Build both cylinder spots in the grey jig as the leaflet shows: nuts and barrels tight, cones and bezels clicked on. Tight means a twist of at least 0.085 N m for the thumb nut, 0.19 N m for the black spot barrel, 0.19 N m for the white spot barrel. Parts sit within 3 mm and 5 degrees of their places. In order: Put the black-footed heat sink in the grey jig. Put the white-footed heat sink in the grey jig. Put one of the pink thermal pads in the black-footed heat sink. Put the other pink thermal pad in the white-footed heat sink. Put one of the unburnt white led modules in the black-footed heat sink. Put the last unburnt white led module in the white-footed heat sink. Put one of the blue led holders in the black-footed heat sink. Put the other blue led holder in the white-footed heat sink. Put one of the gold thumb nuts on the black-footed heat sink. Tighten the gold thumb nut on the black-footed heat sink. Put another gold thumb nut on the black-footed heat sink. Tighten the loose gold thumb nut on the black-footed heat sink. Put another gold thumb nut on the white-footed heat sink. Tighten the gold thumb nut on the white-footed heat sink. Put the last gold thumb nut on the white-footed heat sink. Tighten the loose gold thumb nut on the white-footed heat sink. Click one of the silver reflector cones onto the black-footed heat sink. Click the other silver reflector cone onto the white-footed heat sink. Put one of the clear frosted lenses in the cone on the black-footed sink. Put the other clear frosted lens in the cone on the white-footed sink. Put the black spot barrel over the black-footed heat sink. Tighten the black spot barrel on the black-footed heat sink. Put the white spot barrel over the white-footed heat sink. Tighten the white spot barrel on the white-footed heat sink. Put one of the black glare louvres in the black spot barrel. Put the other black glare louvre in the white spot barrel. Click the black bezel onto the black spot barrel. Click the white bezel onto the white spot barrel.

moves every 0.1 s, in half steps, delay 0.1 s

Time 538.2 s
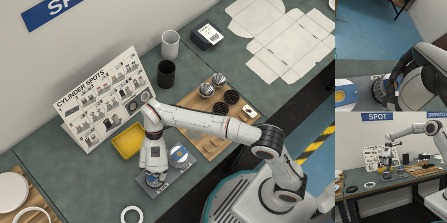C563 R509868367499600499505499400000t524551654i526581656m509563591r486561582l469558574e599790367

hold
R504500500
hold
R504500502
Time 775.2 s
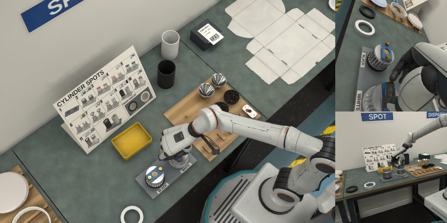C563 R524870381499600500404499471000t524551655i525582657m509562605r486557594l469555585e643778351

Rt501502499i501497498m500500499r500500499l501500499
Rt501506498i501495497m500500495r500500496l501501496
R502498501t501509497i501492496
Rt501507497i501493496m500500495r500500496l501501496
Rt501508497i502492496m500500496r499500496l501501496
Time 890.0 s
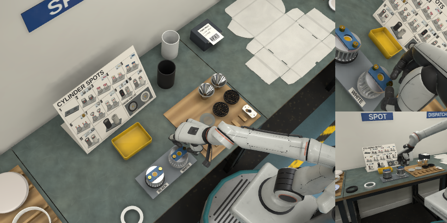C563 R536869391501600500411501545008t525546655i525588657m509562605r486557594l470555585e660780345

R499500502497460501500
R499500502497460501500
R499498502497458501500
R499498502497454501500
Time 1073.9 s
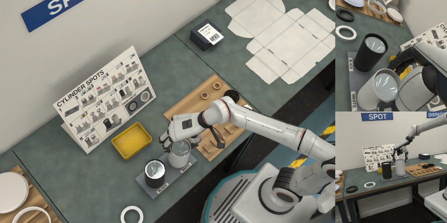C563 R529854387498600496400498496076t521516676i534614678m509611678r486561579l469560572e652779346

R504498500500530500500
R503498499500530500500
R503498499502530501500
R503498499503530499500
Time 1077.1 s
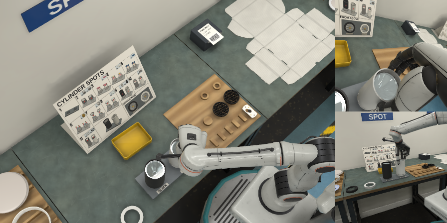C563 R532855386496600502515498599076t521516676i534615678m509611678r486561579l469560572e637778352

R501498498500530500500
R501498498498530499500
R501498498498530499500
R501498498498530499500
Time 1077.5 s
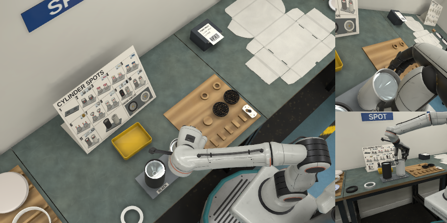C563 R531855385497600503538498593076t521516676i534615678m509611678r486561579l469560572e629779351

R500498500500530500500
R500498500499530502500
R501498498497530501500
R501498498498530499500
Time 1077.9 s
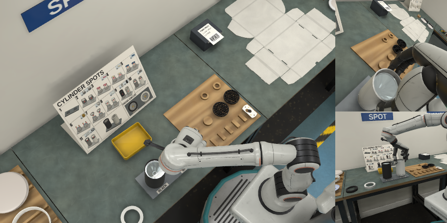C563 R531855385497600504558499582076t521516676i534615678m509611678r486561579l469560572e622780352

R501500498498528499500t501519499i499494500m500488498
R503500499497516501500t500506500i500498500m500496499
R502500501t500499500i500501500m500501500
Rt500499500i500501500m500501500
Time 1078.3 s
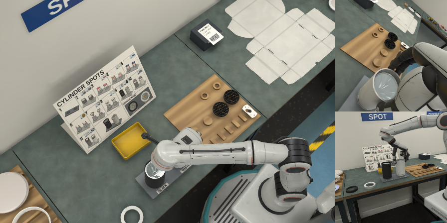C563 R531855384498600503570499571078t521515677i534616678m509612678r486561579l469560572e616782352

Rt500498500i500501500m500501500
R502498501500500500500t500498500i500502500m500501500
Rt500495500i500505500m500506500r500499502l500499502
Rt500498500i500505500m500509500r500500505l500500504
Ri500502500r500497508l501498505
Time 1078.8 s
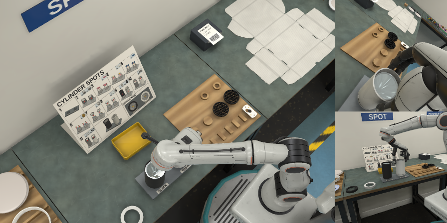C563 R531855384498600503570499571087t521511677i534621678m509617678r486561581l468559573e616782352

Rm500502500r500499504l501497508
R502498501500498500500t500501500r500496506
R501498503498486499500r500498507l500500502
R500498504496472498500r500498505l501500502
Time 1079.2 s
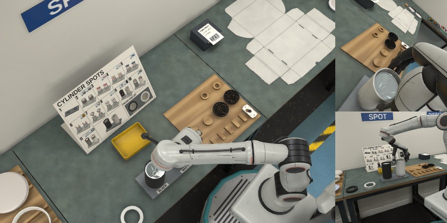C563 R531855384498600503569499573089t521511677i534622678m509622678r486557589l469556582e616782352

R500498504496468498500r500500503l501500502
R498498504498468499500
R498498504498468499500r500501501l500499502
R498498504498462499500
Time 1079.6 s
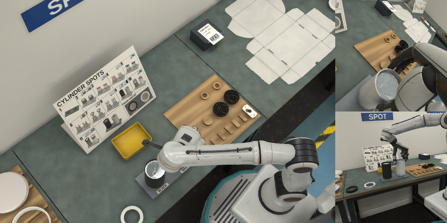C563 R530855385500600501549500587089t521511677i534622678m509621678r486557594l470556584e621781352

R501496503497438501500
R504496502499414502500
R504496502499404502500l501500500
R503498499498402504500
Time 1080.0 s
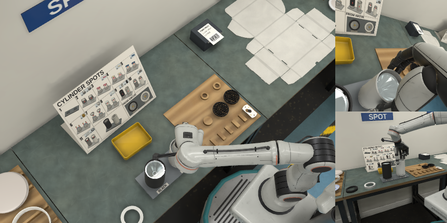C563 R530855386501600499498501600089t521511677i534621678m509621678r486557594l469555585e635778352

R503496499500410504500
R504494502500418504500
R502496501500428504500
R502498501499440506500
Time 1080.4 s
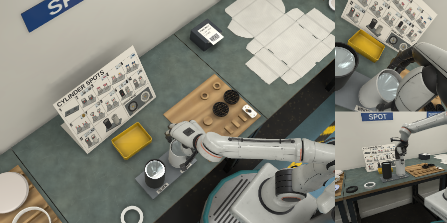C563 R530855386502600499436502577089t521511677i534621678m509621678r486557594l470555585e654779350

R504498502499448506500
R503496504498450504500
R501496503499452502500
R501498503499454502500
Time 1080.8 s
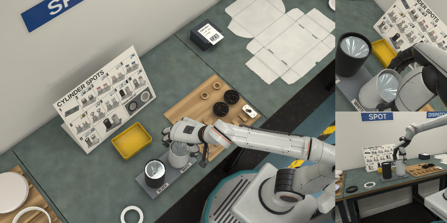C563 R530855386501600500410501544089t521511677i534621678m509621678r486557594l470555585e660780347

R502498501499454502500
R502498501499452502500
R501498503497452501500
R499500502497450501500
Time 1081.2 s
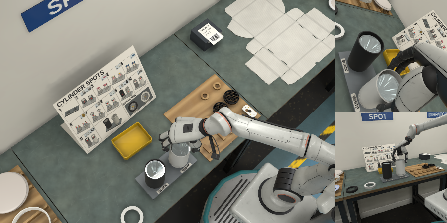C563 R530855385501600501400500509089t521511677i534621678m509621678r486557594l470555585e657780345

R500498500497448501500
R500498500497446501500
R502500501498440499500
R502500501496434498500
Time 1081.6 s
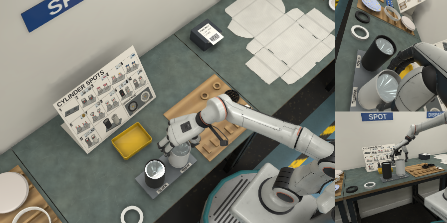C563 R529854385499600501405499468089t521511677i534621678m509621678r486557594l470555585e649779347

R500500500496428498500
R500500500497420496500
R502500501497414496500
R502500501497410496500
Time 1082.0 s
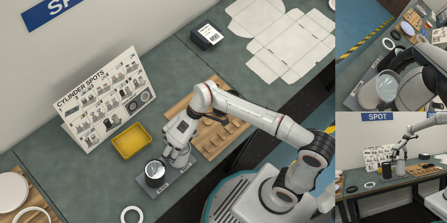C563 R529854385498600501439500421089t521511677i534621678m509621678r486557594l470555585e635779356

R500500500497412496500t500501500m500499500
R500500500498434495500t500506500i500494500m500494500
R500500500498470495500t500512500i500488500m500488500
R503500499t500501500i499500500m500500499
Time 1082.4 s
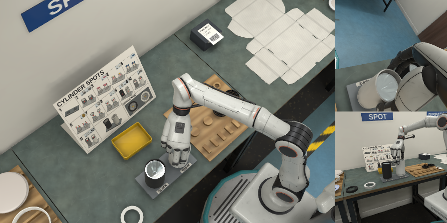C563 R529854385498600500489500401082t521514677i534618678m509617678r486557594l470555585e618783366

Rt500507500i499500500m500500499r500500498l500500498
Rt501517499i499496500m500495499r500500496l500500496
Rt502525497i499490499m500489498r500500496l501500496
Ri499490499r500500496l501501496
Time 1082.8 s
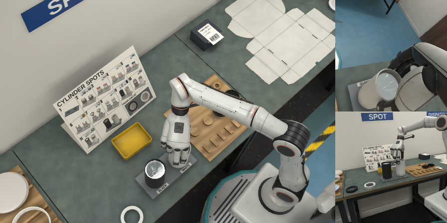C563 R529854385499600500490500401078t521517677i533617678m509616678r486557591l470555582e617783367

Rt501526497i499486499m500486498r500500496l501501496
Rr499500496
Rr499501496l500501497
Rr500501496l500501497
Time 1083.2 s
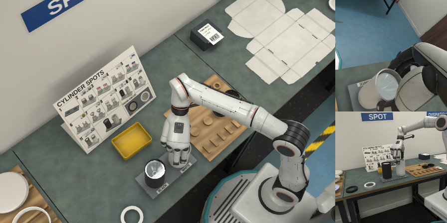C563 R529854385500600500490500401077t521517677i533616678m509615678r486557586l470556577e616783367

R503500499500524500500
R503500499500562500500r500501496l500501497
R502498501499584502500
R504500502499590502500
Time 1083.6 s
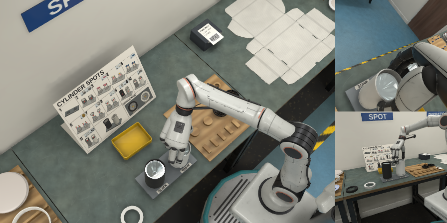C563 R529854385501600500461500408077t521517677i533616678m509615678r486558581l469558574e622781364

R504500500501588503500r499502499l500501499
R504498500503584504500
R503498499503578504500
R502500501503568504500t503527497r500502499
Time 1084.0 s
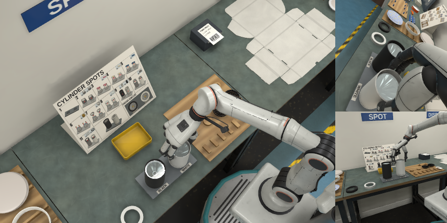C563 R529854385502600499413501450077t520517677i533616678m509615678r486560580l469559572e639778354

R504500502503560504500
R504500500503558504500
R503500499502554501500
R503500499502550501500
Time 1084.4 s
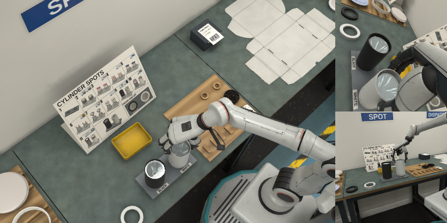C563 R530855385500600499400500494077t520517677i533616678m509615678r486561579l469559572e652779346

R502500501502548501500
R503500499502546501500
R501500498502546501500
R501500498502548501500
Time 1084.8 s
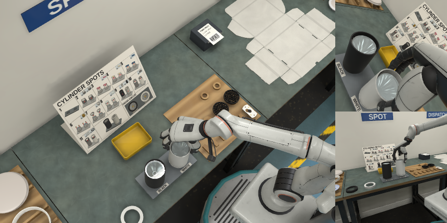C563 R530855386500600499405500531077t520517677i533616678m509615678r486561579l469559572e659780345

R500500500501548498500
R500500500501550498500
R500500500501556498500
R500500500501560498500t504527496
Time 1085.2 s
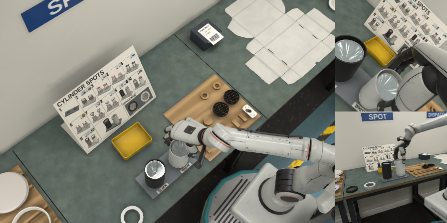C563 R530855386500600499423500564077t520517677i533616678m509615678r486561579l469559572e660780347

R500500500501568498500
R500500500501580498500
R500500500501588498500
R500500500500592496500
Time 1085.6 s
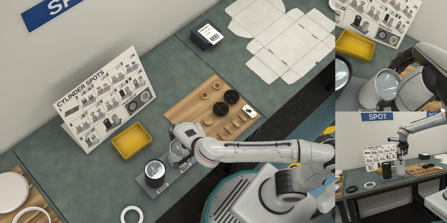C563 R530855386498600499470500595077t522517677i533616678m509615678r486561579l469559572e651779351

R498500499500592496500
R497500501499590497500
R499500502499590497500
R499500502499590497500t501525497m500488498
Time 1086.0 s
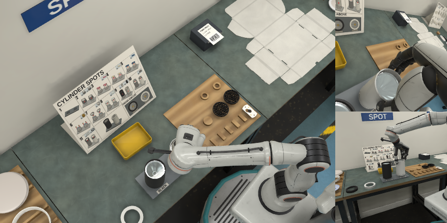C563 R530855385498600500538501593077t522517677i533616678m509615678r486561579l469559572e629779352

R500500500499566497500t501512499i500494500m500494499
R500500500497530496500t500500499i500501500m500500501
Rt500499500m500501500
Rt500499500i500501500m500501500
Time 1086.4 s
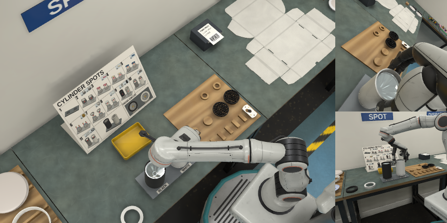C563 R530855385500600500570500571080t522516676i534618678m509617679r486561579l469559572e614783353

Rt500498500i500502500m500502499
Rt501497500i500503500m500503500
R503498504t500496500i500504500m500504500r500499502l500499502
Ri500502500r500497509l501497508
Rm500501500r500498506l501498505
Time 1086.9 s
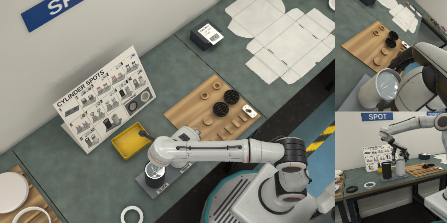C563 R530855385500600499570500572087t522513676i534621678m509620678r486561580l469559573e613783353

Ri500499500r500496506l501498508
R502498501500474500500t500501500r500497505l501499506
R502498501499434502500
R504498500499408502500r500500503
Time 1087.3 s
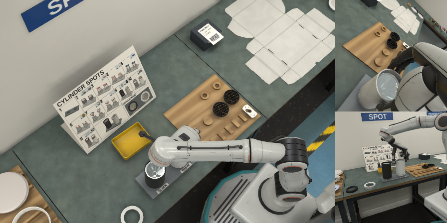C563 R530855385501600499564500577089t522511676i534621678m509622678r486556589l470555582e615782353

R504496500501402503500r500501502
R503496499501400503500r500501502l500500501
R503496499500400504500
R503496499500406504500
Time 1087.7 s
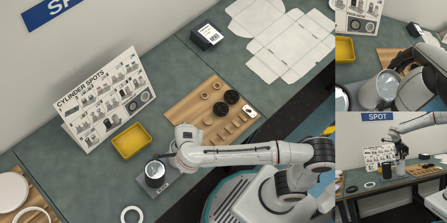C563 R530855386502600499497501600088t522512676i534621678m509622678r486556593l470556584e638778352

R503496499500414504500
R502496501500422504500
R504496502500434504500
R504498502498444504500
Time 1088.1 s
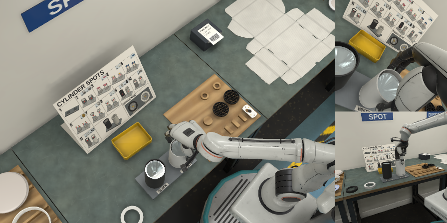C563 R530855386502600500435502576088t522512676i534621678m509622678r486557593l469556585e656779350

R502498501498450504500
R501498503498452504500
R501498503498454504500
R501498503498454504500
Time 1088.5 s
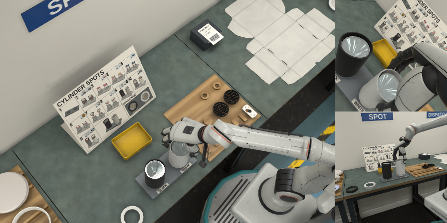C563 R530855385501600500410501543088t522512676i534621678m509622678r486557593l469556585e659780346

R502498501499452502500
R502498501499452502500
R501500503499452502500
R501500503497450501500
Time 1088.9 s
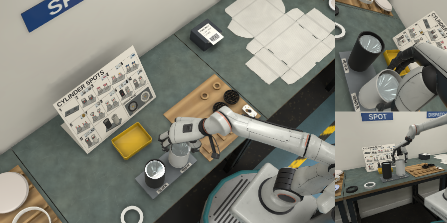C563 R530855385500600500400500508088t522512676i534621678m509622678r486557593l469556585e656780345

R500498500497446501500
R500500500498442499500
R500500500498436499500
R500500500496430498500
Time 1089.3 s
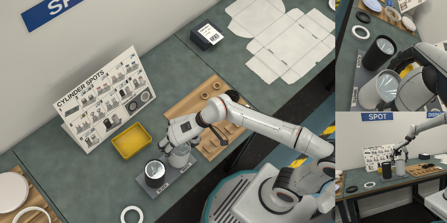C563 R530855385499600501406500467088t522512676i534621678m509622678r486557593l469556585e647778348

R502500501496424498500
R502500501499414497500
R500500500499410497500
R500502500497410496500
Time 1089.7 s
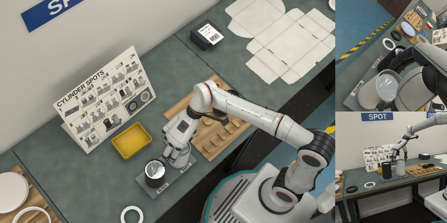C563 R530854385498600501440500420088t522512676i534621678m509621678r486557593l469556585e632779358

R500502500498422495500t500504500i500497500m500496500
R500500500498456495500t500510500i500492500m500490500
Rt499511500i500489500m500489500
Rt499503500i500501500m500501500l501500499
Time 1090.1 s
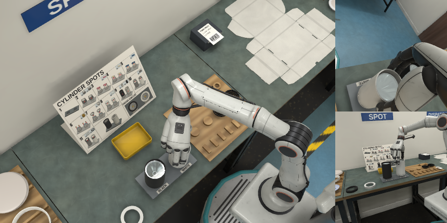C563 R529855385498600500489500401081t522515677i534618678m509617678r486557593l469556585e617783366

Rt500513499i499498499m500498498r500501497l501500497
Rt501523498i499493499m500493498r500500496l501500496
Rt502525497i499490499m500490498r500500496l501501496
Rt502527497i499486499m500486498r500500496l501501496
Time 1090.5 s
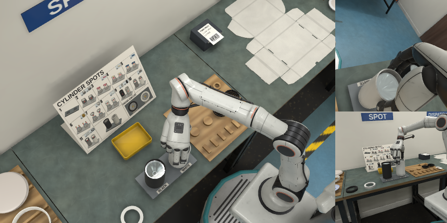C563 R529855385500600500489500401078t521517676i534617678m509616678r486557591l470556582e617783367

Rr500500496l501501496
Rr500501496
Rr499501496l500501497
R503498499498510499500
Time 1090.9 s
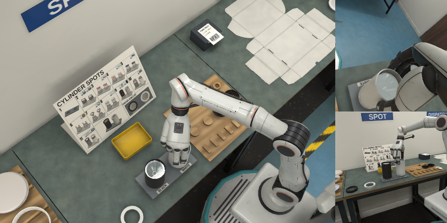C563 R529855385500600500489500401077t522517677i534616678m509615678r487557585l471557577e616783367

R503498499498546499500r499501496l500501497
R503498499499576502500
R503498499501588503500i499488499m499488498r500502498l500501498
R503498499501590503500
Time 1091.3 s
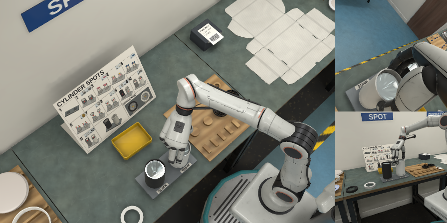C563 R529855385501600500459500409077t522517677i534616678m509615678r486558581l469558574e624781363

R504498500500586504500r500502499l500501499
R504498500502580505500
R503498499502572505500r499502499
R503498499502564505500
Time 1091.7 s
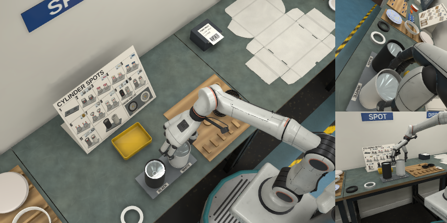C563 R529855385502600499413501451077t521517677i534616678m508615678r486560580l469560573e641778352

R502500501501560503500
R502500501502554501500
R502498501504550502500
R503498499503548504500
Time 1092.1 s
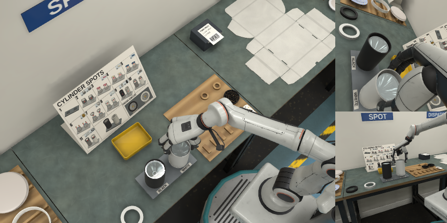C563 R530855385501600498400501495077t521517677i534616678m508615678r485561580l469560572e653779346

R503500499501546503500
R500500500502546501500
R500498500502548501500
R501498498502548501500
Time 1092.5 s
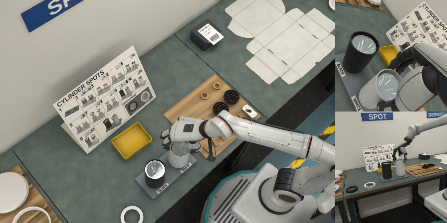C563 R530855386500600499405500532077t521517677i534616678m508615678r485561580l469560572e659780345

R500500500501548498500
R500500500501552498500
R500500500501558498500t504527497
R500500500503564499500
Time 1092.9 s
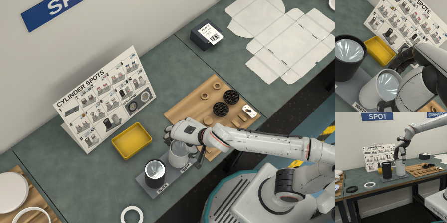C563 R530855386500600498424501565077t521517677i534616678m508615678r485561580l469560572e659780348

R500500500501576498500
R500498500501586498500
R498500499502590496500
R498500499500590496500
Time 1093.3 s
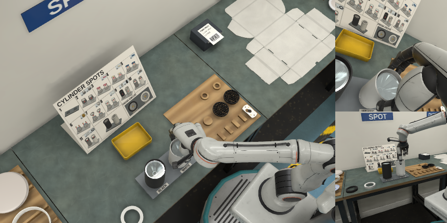C563 R530855386498600499472501596077t523518677i534616678m508615678r485561580l469560572e648778351

R499500502499590497500
R499500502499590497500
R500500500500590496500
R500500500500578496500t501518498i499491499m500492498
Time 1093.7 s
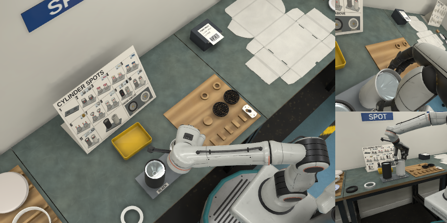C563 R530855385498600499540501592077t523517677i534616678m508615678r485561580l469560572e626780352

R501500503499544497500t500504500i500498500m500498500
R501500503498514499500t500499500i500501500m500501500
Rt500499500i500501500m500501500
Rt500498500i500502500m500502500
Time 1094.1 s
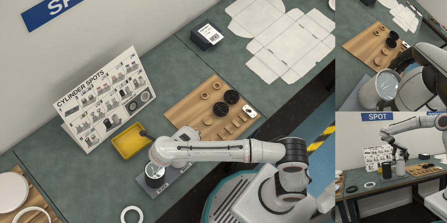C563 R530855385499600499570501571080t522516677i534617678m508617678r485561580l469560572e614783353

Rt501498500i500502500m500502500
Rt500495500i500504500m500504500r500499502l500499502
Rt499497500i500503500m500503500r500500505l501497507
Ri500501500r500498505l501498505
